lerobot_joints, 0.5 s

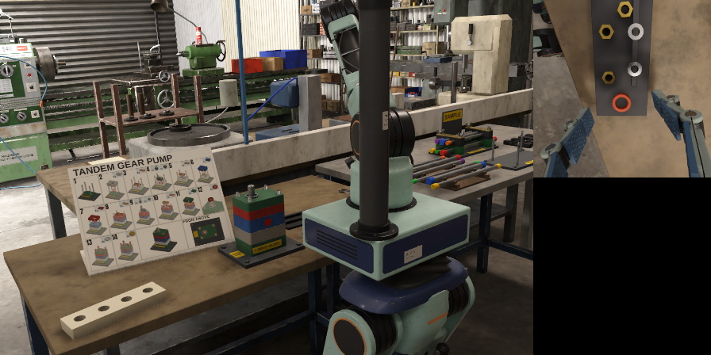R joints 22 44 -27 113 37 31 15, 349 -309 50, 0 0 -100, 100 0 0, 85. Torso joints 425. Base. Camera -723 800 608, 80 -54 -27, -57 -82 -5
{"j1.pos": 22.3, "j2.pos": 44.4, "j3.pos": -26.6, "j4.pos": 113.3, "j5.pos": 37.3, "j6.pos": 31.1, "j7.pos": 15.0, "grip.pos": 62, "t1.pos": 425.2, "forward.pos": 0.0, "left.pos": 0.0, "turn_left.pos": 0.0}

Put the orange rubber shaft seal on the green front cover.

{"j1.pos": 24.0, "j2.pos": 46.8, "j3.pos": -24.6, "j4.pos": 112.8, "j5.pos": 38.8, "j6.pos": 29.0, "j7.pos": 13.6, "grip.pos": 28, "t1.pos": 425.2, "forward.pos": 0.1, "left.pos": 0.1, "turn_left.pos": 0.0}
